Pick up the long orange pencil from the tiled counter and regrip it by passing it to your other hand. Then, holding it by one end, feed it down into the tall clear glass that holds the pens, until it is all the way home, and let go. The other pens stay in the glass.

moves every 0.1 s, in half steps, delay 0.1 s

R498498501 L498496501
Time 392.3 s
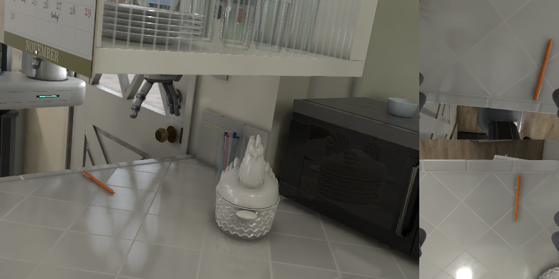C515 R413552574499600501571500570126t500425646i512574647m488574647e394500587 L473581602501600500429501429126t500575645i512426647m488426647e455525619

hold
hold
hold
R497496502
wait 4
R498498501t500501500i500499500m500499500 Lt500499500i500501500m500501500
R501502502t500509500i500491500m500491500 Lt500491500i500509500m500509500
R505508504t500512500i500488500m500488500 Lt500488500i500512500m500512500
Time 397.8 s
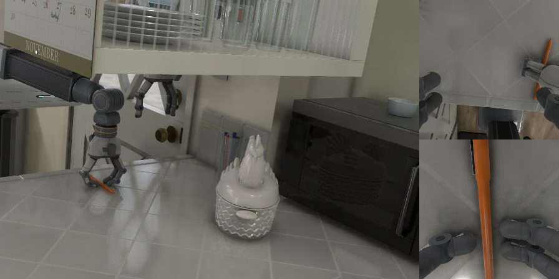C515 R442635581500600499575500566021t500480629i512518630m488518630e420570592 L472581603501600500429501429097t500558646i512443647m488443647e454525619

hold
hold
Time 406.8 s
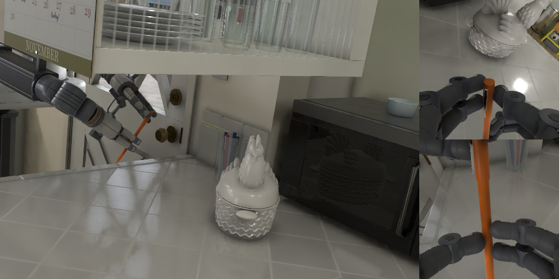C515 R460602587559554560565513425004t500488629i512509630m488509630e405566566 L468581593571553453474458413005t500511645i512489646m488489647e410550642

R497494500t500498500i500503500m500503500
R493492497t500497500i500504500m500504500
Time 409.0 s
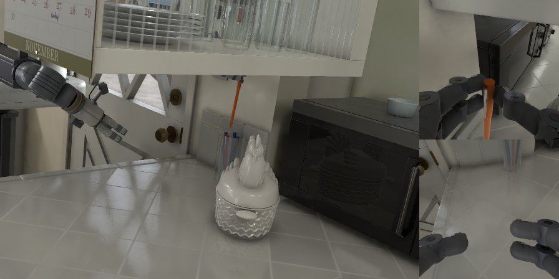C515 R449593576559554560565513425037t500472629i512527630m488527631e396558557 L529550618591533476472509404005t500511645i512490646m488489647e453534647

hold
hold
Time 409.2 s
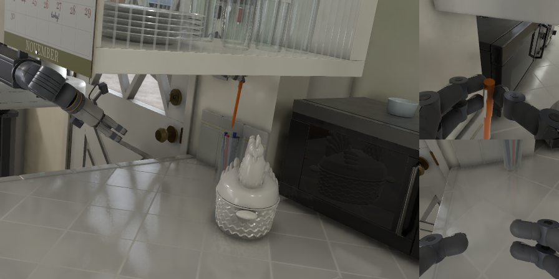C515 R449593576559554560565513425037t500472629i512527630m488527631e396558557 L530550619592532477472510404005t500511645i512490646m488489647e453534647

hold
L501498502
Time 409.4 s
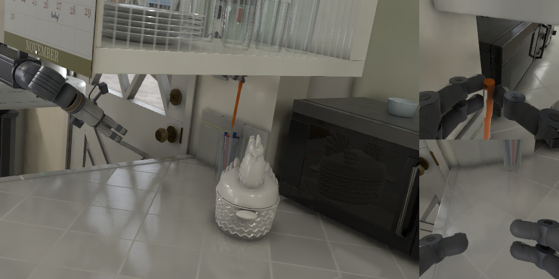C515 R449593576559554560565513425037t500472629i512527630m488527631e396558557 L530550619592532477472510404005t500511645i512490646m488489647e453534647

L504502502502500499500
L505516504
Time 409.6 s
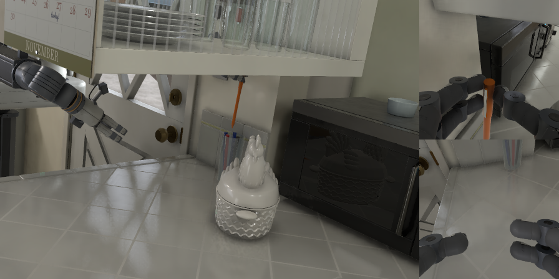C515 R449593576559554560565513425037t500472629i512527630m488527631e396558557 L530550619592532477472510404005t500511645i512490646m488489647e453534647

L507532503
L504552502
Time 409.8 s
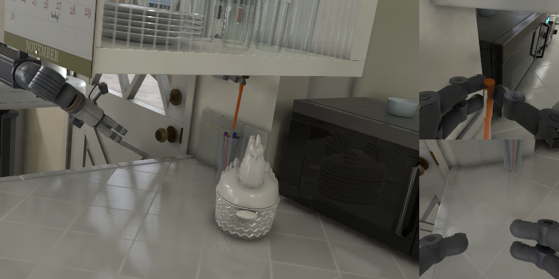C515 R449593576559554560565513425037t500472629i512527630m488527631e396558557 L531553619592532477472510404005t500511645i512490646m488489647e454536647

L501566502
L498574504
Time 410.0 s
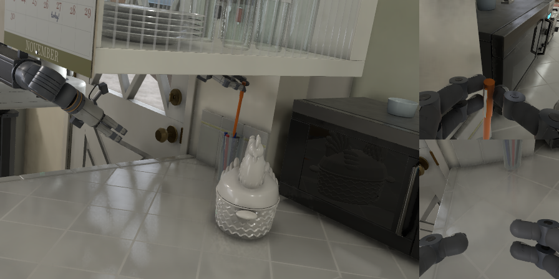C515 R449593576559554560565513425037t500472629i512527630m488527631e396558557 L532559619592532477472510404005t500511645i512490646m488489647e455540647

L497576502500500497500
L498578501
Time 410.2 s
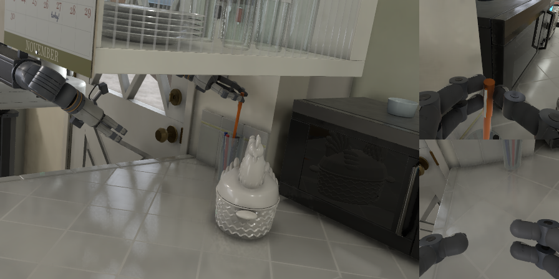C515 R449593576559554560565513425037t500472629i512527630m488527631e396558557 L532567619592532477472510404005t500511645i512490646m488489647e455547647

L498578501500500500500
L500574503
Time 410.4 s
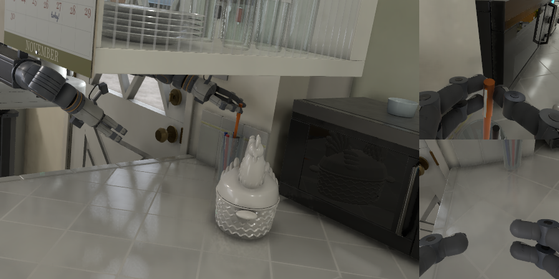C515 R449593576559554560565513425037t500472629i512527630m488527631e396558557 L532576619592531477472511404005t500511645i512490646m488489647e454554647

L497568502
L497554502
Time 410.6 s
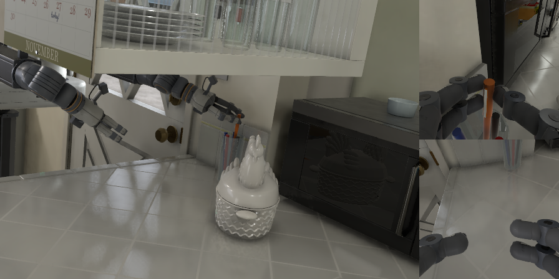C515 R449593576559554560565513425037t500472629i512527630m488527631e396558557 L532584619592531477472511404005t500511645i512490646m488489647e455561647

L498540501
L498526501
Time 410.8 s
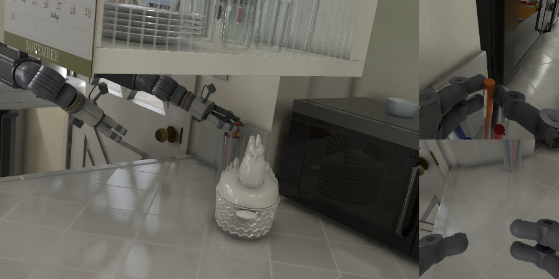C515 R449593576559554560565513425037t500472629i512527630m488527631e396558557 L531589619592531477472511405005t500511645i512490646m488489647e455566647

L498514501
L498506501
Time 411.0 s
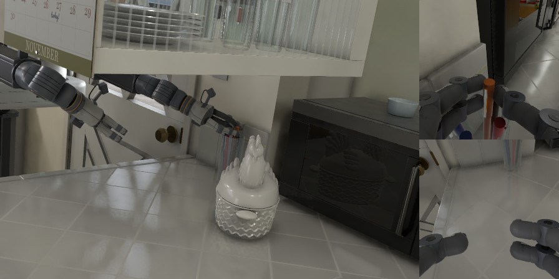C515 R449593576559554560565513425037t500472629i512527630m488527631e396558557 L532592619592531477472511404005t500511645i512490646m488489647e455569647

L498502501
hold
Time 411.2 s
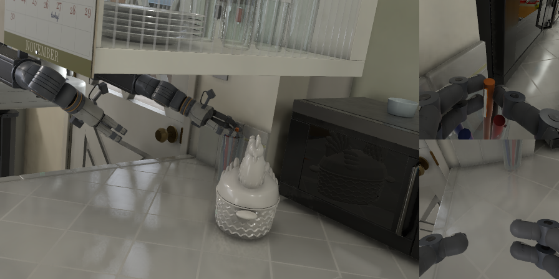C515 R449593576559554560565513425037t500472629i512527630m488527631e396558557 L531592619592531477472511405005t500511645i512490646m488489647e455569647

hold
Lt500496499i500503499m500504499
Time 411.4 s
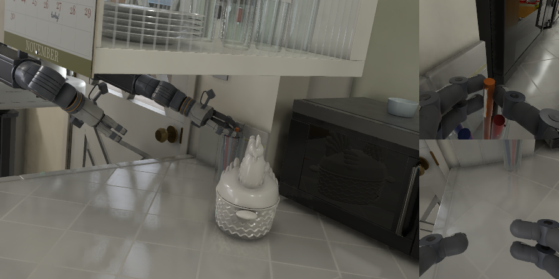C515 R449593576559554560565513425037t500472629i512527630m488527631e396558557 L531592619592531477472511405005t500511645i512490646m488489647e455570647

L500498503t500501500i500501500m500501500
Lt500501500i500498500m500499500
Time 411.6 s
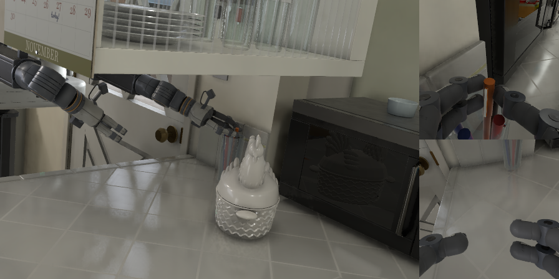C515 R449593576559554560565513425037t500472629i512527630m488527631e396558557 L531592619592531477472511405006t500512646i512489647m488488647e455570647

L498496501t500502500i500497500m500497500
L497492502t500503500i500496500m500496500
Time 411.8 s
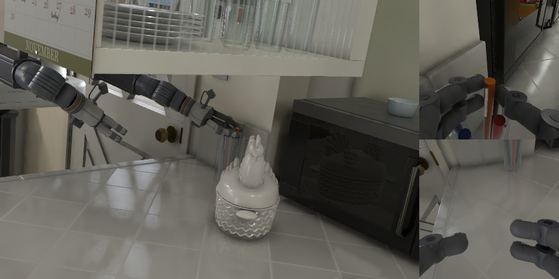C515 R449593576559554560565513425037t500472629i512527630m488527631e396558557 L532593619592532477472511405008t500513646i512488647m488488647e455569647

L496486501t500506500i500494500m500494500
L491472504
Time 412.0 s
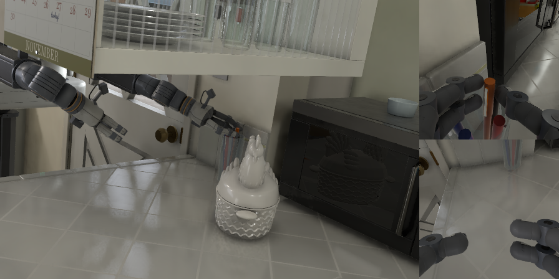C515 R449593576559554560565513425037t500472629i512527630m488527631e396558557 L531592619592532477472511405012t500515646i512486647m488485647e455569647

L484456504
L467448506
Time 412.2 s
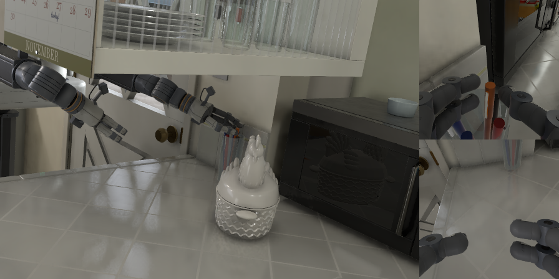C515 R449593576559554560565513425037t500472629i512527630m488527631e396558557 L531589619592532477472511405019t500518646i512483647m488482647e454567647

L449450505t500503500i500497500m500497500
L429460507t500511500i500489500m500489500
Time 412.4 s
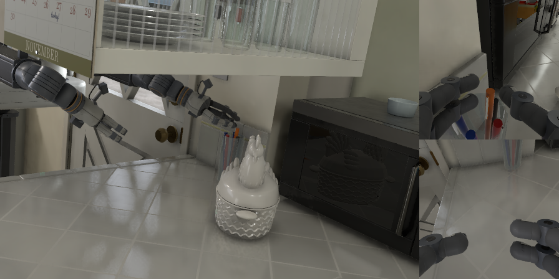C515 R449593576559554560565513425037t500472629i512527630m488527631e396558557 L527584620592532477472511405020t500519646i512482647m488481647e452563648

L417470508t500512500i500488500m500489500
L419478507
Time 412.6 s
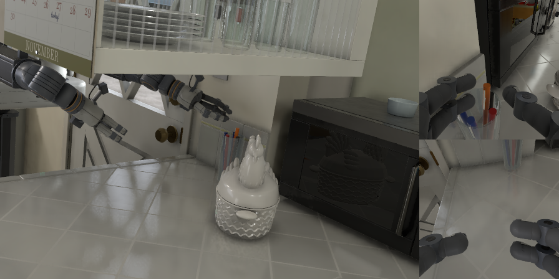C515 R449593576559554560565513425037t500472629i512527630m488527631e396558557 L519580620592532477472511405032t500525646i512476647m488476647e445560649

L431482507
L455488505
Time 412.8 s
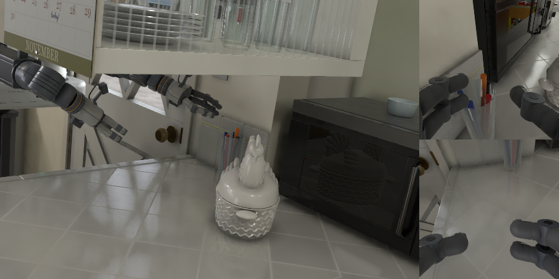C515 R449593576559554560565513425037t500472629i512527630m488527631e396558557 L511578620592531477472511405043t500531646i512470647m488471647e437558650

L475492503
hold
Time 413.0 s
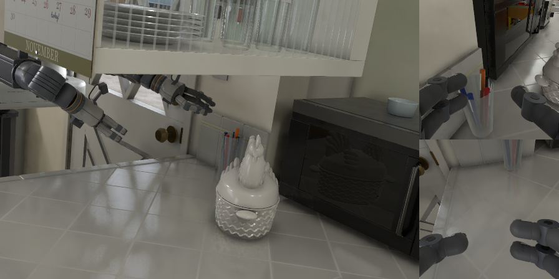C515 R449593576559554560565513425037t500472629i512527630m488527631e396558557 L507578621592531477472511404044t500531646i512470647m488470647e432557651

L496498501
hold
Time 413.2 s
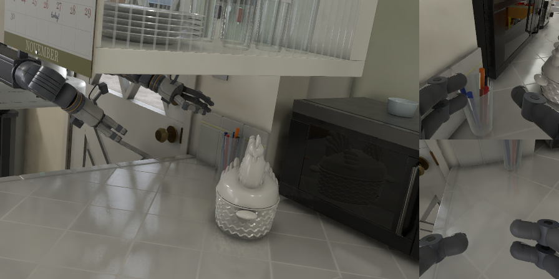C515 R449593576559554560565513425037t500472629i512527630m488527631e396558557 L506578621592531477472511404045t500531646i512470647m488470647e431557651

hold
hold
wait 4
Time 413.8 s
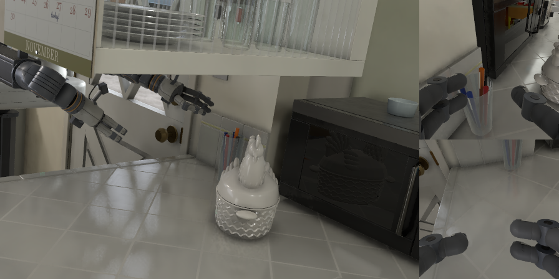C515 R449593576559554560565513425037t500472629i512527630m488527631e396558557 L506578621592532477472511404045t500531646i512470647m488470647e431557651

hold
hold
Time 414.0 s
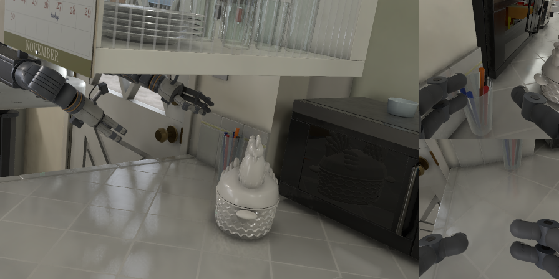C515 R449593576559554560565513425037t500472629i512527630m488527631e396558557 L506578621592532477472511404045t500531646i512470647m488470647e431557651

hold
hold
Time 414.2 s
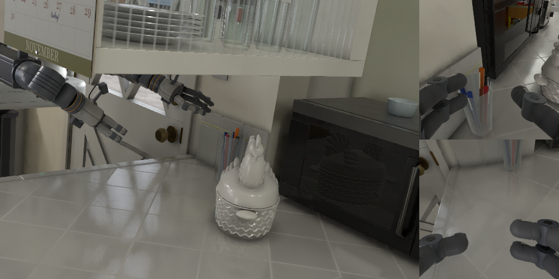C515 R449593576559554560565513425037t500472629i512527630m488527631e396558557 L506578621592532477472511404045t500531646i512470647m488470647e431557651

hold
hold
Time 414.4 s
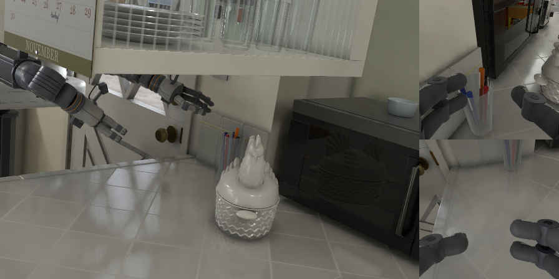C515 R449593576559554560565513425037t500472629i512527630m488527631e396558557 L506578621592532477472511404045t500531646i512470647m488470647e431557651

hold
hold
